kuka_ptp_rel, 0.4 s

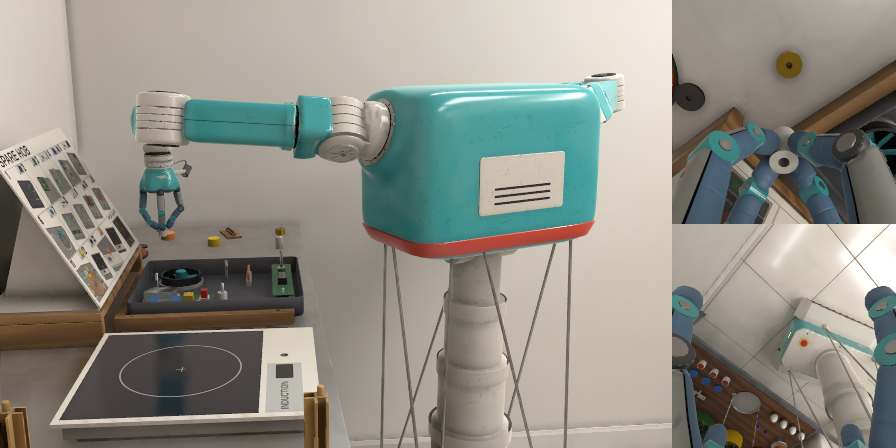R joints 71 77 -69 121 -88 83 81, 391 -302 927, -1 1 -100, -93 37 1, 126, tips 0 -73 123, 72 0 123, 0 72 123, -72 0 123. L joints 53 88 -57 91 -85 81 -87, 436 524 912, 0 0 -100, -21 -98 0, 12, tips 0 13 122, 13 0 123, 0 -13 122, -12 0 123. Torso joints 420. Base. Camera -1149 874 1296, 87 -43 -24, -44 -90 0

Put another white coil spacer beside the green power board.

L: PTP_REL {A1 -8.11, A2 13.12, A3 -0.09, A4 10.60, A5 5.66, A6 -8.26, A7 12.40}
L: GRIP(0.4)
